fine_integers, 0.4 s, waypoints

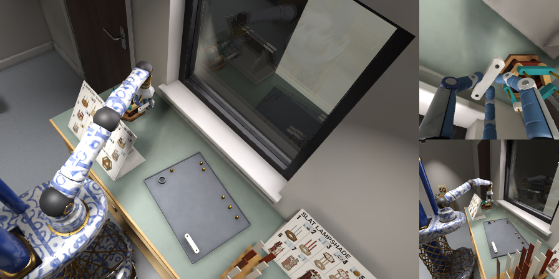R 643 248 187, 0 1 -100, -3 100 1, 23, tips 0 -21 147, 15 11 145, -14 11 145. Base. Camera 57 -555 1423, 47 30 -83, 70 -69 15
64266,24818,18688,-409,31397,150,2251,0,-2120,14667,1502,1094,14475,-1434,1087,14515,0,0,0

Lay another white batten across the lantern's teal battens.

64267,24895,18651,-412,31400,114,760,0,-1437,14454,1344,763,14374,-1322,718,14415,164,6447,-17
